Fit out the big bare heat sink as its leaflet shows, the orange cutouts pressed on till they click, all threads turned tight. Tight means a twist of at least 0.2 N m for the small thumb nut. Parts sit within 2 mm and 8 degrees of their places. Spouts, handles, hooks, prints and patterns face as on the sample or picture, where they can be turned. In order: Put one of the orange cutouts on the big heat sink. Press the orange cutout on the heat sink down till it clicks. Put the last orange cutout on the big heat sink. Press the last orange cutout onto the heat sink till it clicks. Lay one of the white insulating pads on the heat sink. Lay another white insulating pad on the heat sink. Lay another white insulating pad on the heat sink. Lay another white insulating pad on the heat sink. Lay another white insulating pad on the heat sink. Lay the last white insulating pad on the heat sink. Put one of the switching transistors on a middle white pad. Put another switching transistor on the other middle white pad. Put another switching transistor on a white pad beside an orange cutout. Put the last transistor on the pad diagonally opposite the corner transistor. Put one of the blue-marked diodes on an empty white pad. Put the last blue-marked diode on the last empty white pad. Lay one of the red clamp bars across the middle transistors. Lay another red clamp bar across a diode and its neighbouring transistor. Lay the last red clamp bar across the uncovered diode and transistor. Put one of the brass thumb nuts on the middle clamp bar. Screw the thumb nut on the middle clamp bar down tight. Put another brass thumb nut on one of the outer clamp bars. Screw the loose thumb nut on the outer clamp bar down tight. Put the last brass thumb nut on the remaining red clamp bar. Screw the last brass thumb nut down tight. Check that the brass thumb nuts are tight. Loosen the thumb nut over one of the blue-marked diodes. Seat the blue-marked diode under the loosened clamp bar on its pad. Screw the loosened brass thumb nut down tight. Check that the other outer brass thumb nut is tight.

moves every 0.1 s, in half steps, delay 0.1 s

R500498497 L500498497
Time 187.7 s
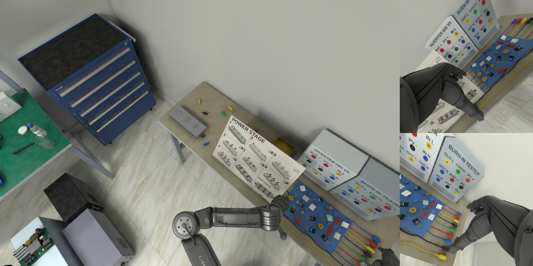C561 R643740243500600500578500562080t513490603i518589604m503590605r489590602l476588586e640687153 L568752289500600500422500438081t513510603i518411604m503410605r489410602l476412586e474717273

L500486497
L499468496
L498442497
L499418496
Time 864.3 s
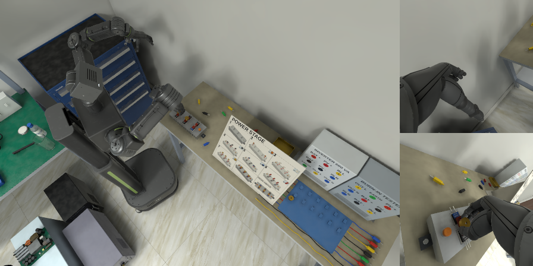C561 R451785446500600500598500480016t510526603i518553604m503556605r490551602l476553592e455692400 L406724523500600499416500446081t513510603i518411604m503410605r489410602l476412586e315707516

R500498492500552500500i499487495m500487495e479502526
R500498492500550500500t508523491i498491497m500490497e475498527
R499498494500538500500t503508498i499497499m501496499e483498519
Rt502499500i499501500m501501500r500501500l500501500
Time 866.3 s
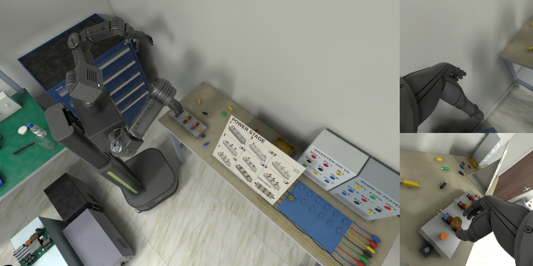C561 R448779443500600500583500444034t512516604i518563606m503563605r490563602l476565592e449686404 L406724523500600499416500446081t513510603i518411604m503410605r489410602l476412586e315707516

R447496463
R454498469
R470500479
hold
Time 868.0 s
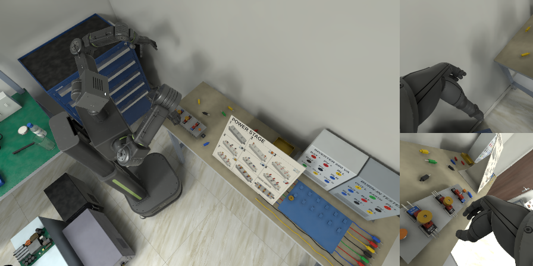C561 R447778426500600500584500445034t512516604i518563606m503563605r490563602l476565592e457684391 L413724512500600499417500445081t513510603i518411604m503410605r489410602l476412586e324706502

B504445509
B505441509
B505437509
B505434510
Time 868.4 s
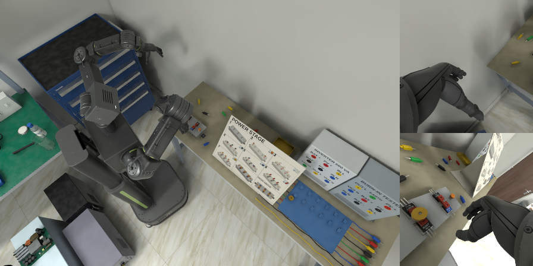C561 R458778412500600500585500447034t512516604i518563606m503563605r490563602l476565592e470684376 L423724496500600499418500443081t513510603i518411604m503410605r489410602l476412586e334706484

B505431511
B505428511
B506426511
B506424512
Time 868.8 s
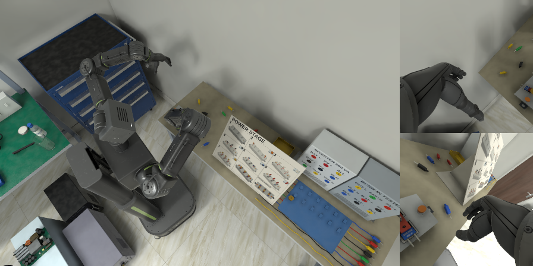C561 R477778390500600500587500450034t512516604i518563606m503563605r490563602l476565592e488684358 L438724473500600499420500440081t513510603i518411604m503410605r489410602l476412586e349707461

B506422512
B506421512
B506421512
B507421512
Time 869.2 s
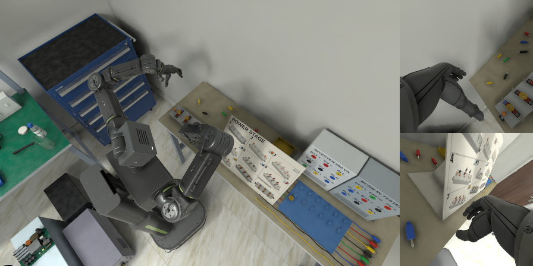C561 R496778369500600500588500453034t512516604i518563606m503563605r490563602l476565592e508684337 L455724451500600499422500437081t513510603i518411604m503410605r489410602l476412586e366707435

B506422512
B506423512
B506424512
B506426511
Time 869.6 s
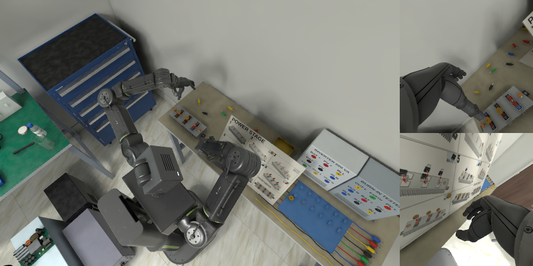C561 R516778349500600500590500456034t512516604i518563606m503563605r490563602l476565592e529684317 L472724429500600499424500435081t513510603i518411604m503410605r489410602l476412586e383707410

B506428511
B505431510
B505434510
B505438509
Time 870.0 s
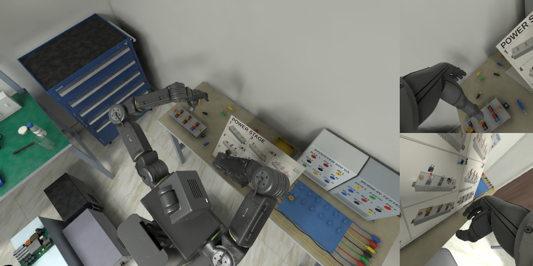C561 R536778330500600500591500459034t512516604i518563606m503563605r490563602l476565592e550684299 L489724409500600499426500432081t513510603i518411604m503410605r489410602l476412586e401707387

B505442509
B504446509
B503451508
B503456507
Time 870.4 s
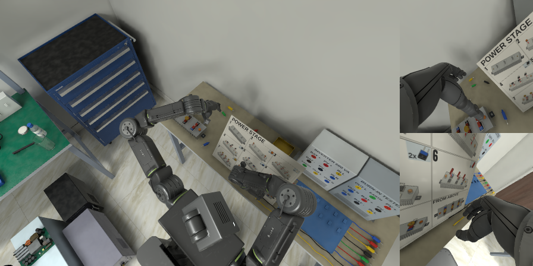C561 R552778315500600500592500461034t512516604i518563606m503563605r490563602l476565592e567684285 L504724393500600499428500431081t513510603i518411604m503410605r489410602l476412586e416707369

B503461506
B503466505
B502472504
B502478503
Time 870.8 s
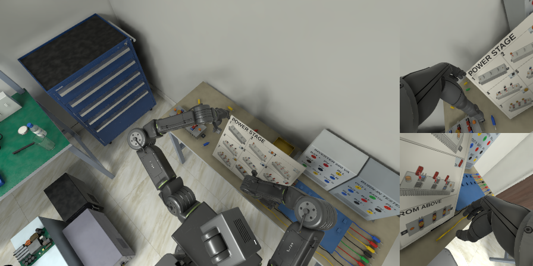C561 R563778306500600500593500463034t512516604i518563606m503563605r490563602l476565592e579684275 L513724382500600500429500429081t513510603i518411604m503410605r489410602l476412586e426707357

B501484503
B501490502
B500495501
hold
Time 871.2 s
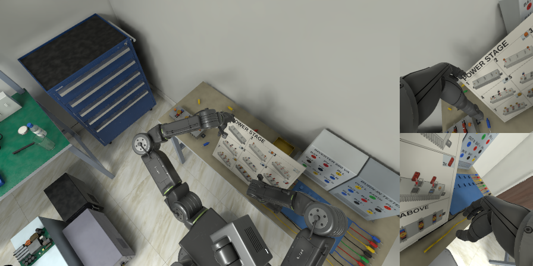C561 R568778301500600500593500464034t512516604i518563606m503563605r490563602l476565592e584684271 L518724378500600500430500429081t513510603i518411604m503410605r489410602l476412586e431707352

hold
hold
hold
hold
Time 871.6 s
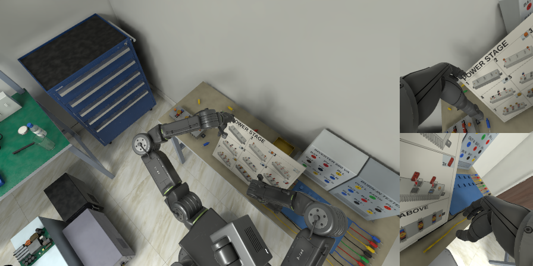C561 R568778301500600500593500464034t512516604i518563606m503563605r490563602l476565592e584684271 L518724378500600499430500429081t513510603i518411604m503410605r489410602l476412586e431707352

R513502500500476500500t500499500e517508493
R522506504500452500500e535512484
R532510507500432500500e534502477
R536512509502426501500e527490473
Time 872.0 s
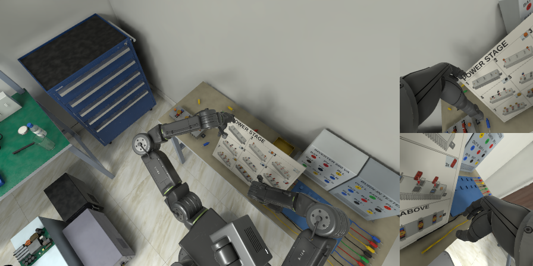C561 R570778302500600499597500474034t512516604i518563606m503563605r490563602l476565592e586685270 L518724378500600499430500429081t513510603i518411604m503410605r489410602l476412586e431707352

R536512509502424501500e527488469
R536512509500424500500e541498462
R537512507500424500500e551506456
R537512507500424500500e572526444
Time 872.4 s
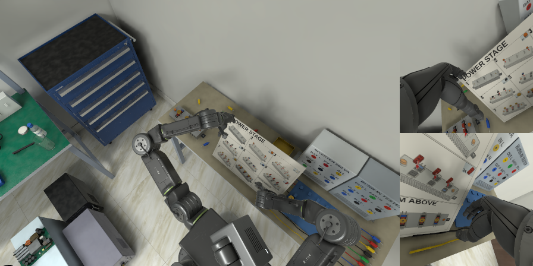C561 R575780304500600500599500513035t512515604i518563606m503563605r490563602l476565592e592683264 L518724378500600499430500429081t513510603i518411604m503410605r489410602l476412586e431707352

R537510507502424501500e588544430
R537512507502426501500e586546424
R539510508503426499500e582552415
R536512509502424501500e579560407
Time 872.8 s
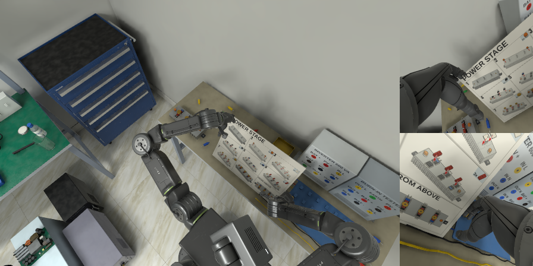C561 R581783305500600499584501555035t512515604i518563606m503563605r490563602l476565592e605689254 L518724378500600499430500429081t513510603i518411604m503410605r489410602l476412586e431707352

R536512509502424501500e576574399
R538512510502424501500e565574400
R539512508502426501500e549570408
R540512509502426501500e537562420
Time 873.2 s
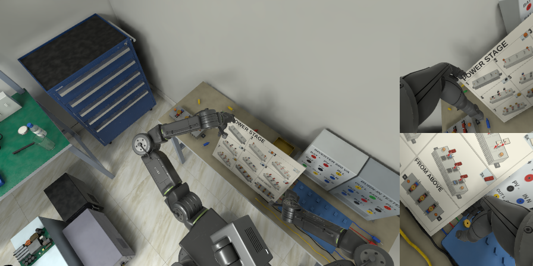C561 R588785308500600499547501588035t512515604i518563606m503563605r490563602l476565592e617699238 L518724378500600499430500429081t513510603i518411604m503410605r489410602l476412586e431707352

R539512508502424501500e526546435
R539512508502424501500e514530458
R536510509502426501500e506512478
R533508510502434501500e504510493
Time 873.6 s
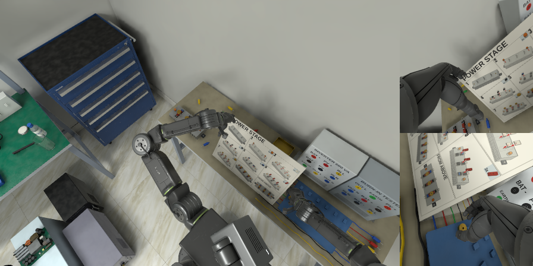C561 R595788309500600499504501600035t512515604i518563606m503563605r490563602l476565592e622707226 L518724378500600499430500429081t513510603i518411604m503410605r489410602l476412586e431707352

R522502509503454499500
R512500504503476499500
hold
R499500497
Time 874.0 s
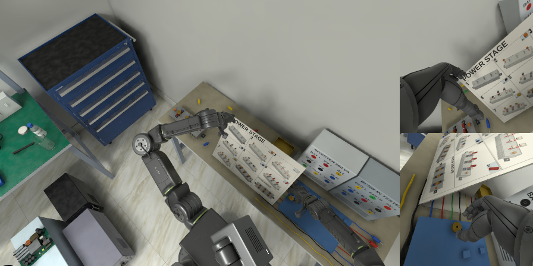C561 R599789311500600500474500597035t512515604i518563606m503563605r490563602l476565592e623709225 L518724378500600499430500429081t513510603i518411604m503410605r489410602l476412586e431707352

hold
hold
hold
R499508497
R499516497e504520502
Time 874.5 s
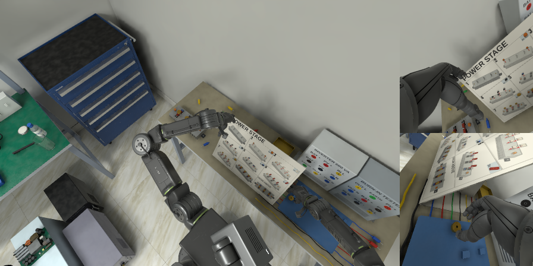C561 R599789311500600500473500596035t512515604i518563606m503563605r490563602l476565592e623709225 L518724378500600499430500429081t513510603i518411604m503410605r489410602l476412586e431707352

R499526497e506534496
R501530498e507544495
R499532497e505544498
R499528497e504536495
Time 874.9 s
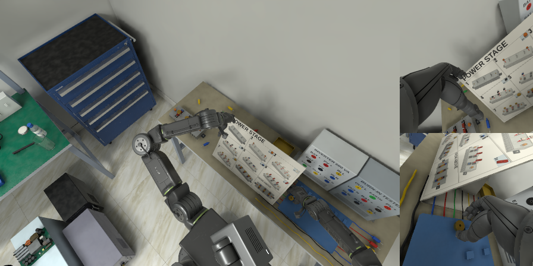C561 R599793311500600500473500596035t512515604i518563606m503563605r490563602l476565592e624713225 L518724378500600499430500429081t513510603i518411604m503410605r489410602l476412586e431707352

R499522497
R499514497
R499508497
hold
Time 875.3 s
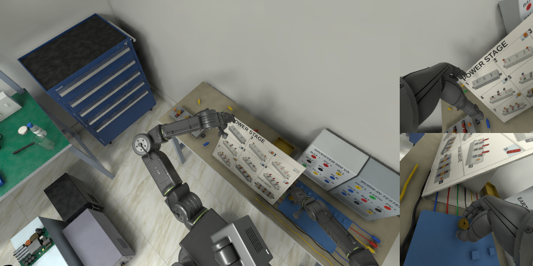C561 R599797311500600500473500596035t512515604i518563606m503563605r490563602l476565592e624718225 L518724378500600499430500429081t513510603i518411604m503410605r489410602l476412586e431707352

hold
Rt500503500i500496500m500497500r500498500l501499500
Rt500505500i500494500m500495500r500496500l501497500
Ri500494500m500495500r500496500
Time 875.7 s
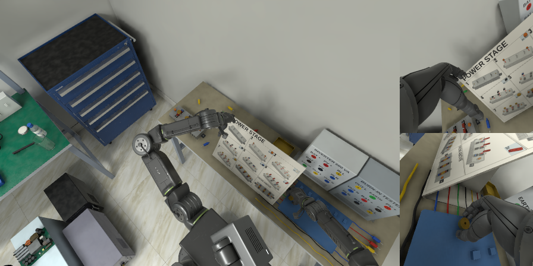C561 R599797311500600500473500596032t512517604i518561606m504561605r490562602l477564592e624719225 L518724378500600499430500429081t513510603i518411604m503410605r489410602l476412586e431707352

Rt500505500i500494500m500495500r500496500l500497500
Rt500504500i500494500m500495500r500496500l500497500
Rt500504500i500494500m500495500r500496500l500496500
Rt500499500i500499500m500495500r500496500l500496500
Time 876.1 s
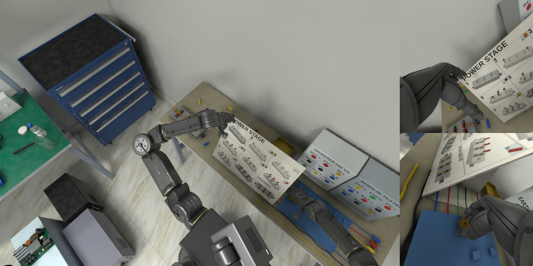C561 R599797311500600500473500596022t512521605i518555606m504556605r490557602l477561592e624719225 L518724378500600499430500429081t513510603i518411604m503410605r489410602l476412586e431707352

Rt501506499i500496499m500499500r500492500l500492500
Rt502514496i500493497m500499498l500491500
Rt502520494i499491497m500498498
Rt501517495i499491497m500496498r500498499
